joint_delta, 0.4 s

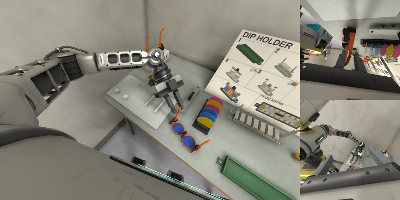R joints 30 59 13 112 -38 87 -51, 324 -229 407, 0 98 -21, 97 5 23, 110. L joints 66 32 -81 95 -61 70 101, 352 -7 99, -46 -63 -63, 79 -62 4, 26. Torso joints 398. Base. Head 19 54. Camera 109 24 461, 55 19 -81, 33 -94 0

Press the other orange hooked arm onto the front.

R499500500500500500500500 L548529534493548563506500 B500500500 E500500
